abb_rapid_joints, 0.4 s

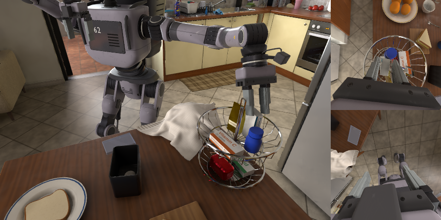R joints 124 1 -86 82 -56 98 -95, 338 45 377, 0 0 -100, 0 -100 0, 94. L joints 68 82 -48 59 -107 77 8, 428 741 246, 40 26 -88, 57 -82 1, 36. Torso joints 336. Camera 967 703 568, -76 -35 -55, -41 91 -2
T_ROB_R: MoveAbsJ [124.3,0.9,-86.4,82.0,-56.3,98.0,-95.3], vmax, fine, tool0;
T_ROB_R: g_MoveTo 94.0;
T_ROB_L: MoveAbsJ [67.5,82.5,-47.9,58.9,-106.6,77.1,8.2], vmax, fine, tool0;
T_ROB_L: g_MoveTo 35.6;
Set_torso [336.1];

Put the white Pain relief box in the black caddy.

T_ROB_L: MoveAbsJ [65.5,83.1,-48.6,59.3,-105.1,74.9,8.6], vmax, fine, tool0;
